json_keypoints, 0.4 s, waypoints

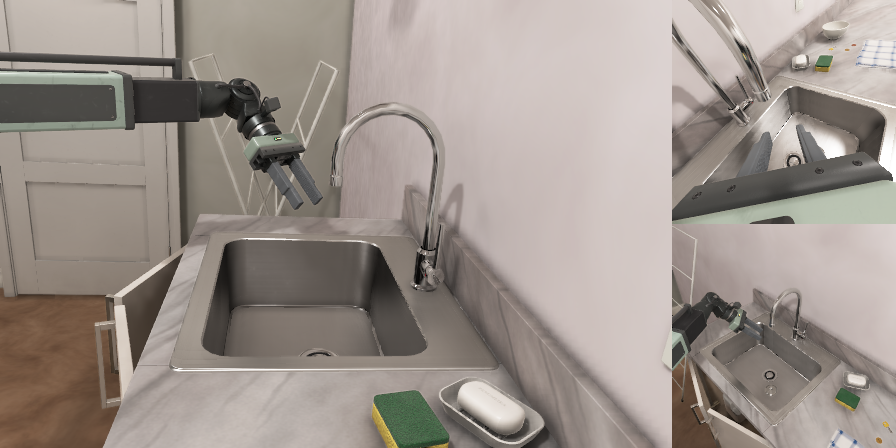R 161 -692 1083, -59 -49 -64, -64 77 0, 42. Camera -833 -579 1375, 93 -16 -32, -15 -99 7
{"arm": {"points": [231.1, -632.6, 1159.9, 180.6, -715.5, 1082.8, 140.6, -668.0, 1082.9]}}

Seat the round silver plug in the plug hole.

{"arm": {"points": [232.7, -631.9, 1060.9, 181.5, -715.3, 984.8, 141.6, -667.8, 985.0]}}
